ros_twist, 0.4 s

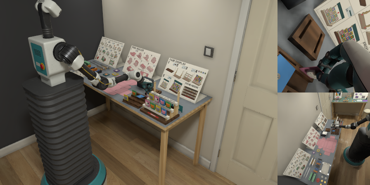R 633 -323 874, 5 -34 -94, 100 0 5, 0, tips 15 40 124, 23 53 125, 7 53 126, -10 40 61, -21 40 55. Base. Camera -744 -1406 1798, 67 58 -47, 66 -76 0

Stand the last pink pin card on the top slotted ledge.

twist: {linear: {x: 0.001, y: 0.000, z: 0.043}, angular: {x: 0.00, y: 0.00, z: 0.00}}
gripper: {position: 0.000}
thumb: {thumb_x: 0.000, thumb_y: 0.000, thumb_z: 0.000}
index: {index_x: 0.000, index_y: 0.000, index_z: 0.000}
middle: {middle_x: 0.000, middle_y: 0.000, middle_z: 0.000}
ring: {ring_x: 0.000, ring_y: 0.002, ring_z: -0.006}
little: {little_x: -0.001, little_y: 0.002, little_z: -0.003}
cmd_vel: {linear: {x: 0.000, y: 0.000}, angular: {z: 0.000}}
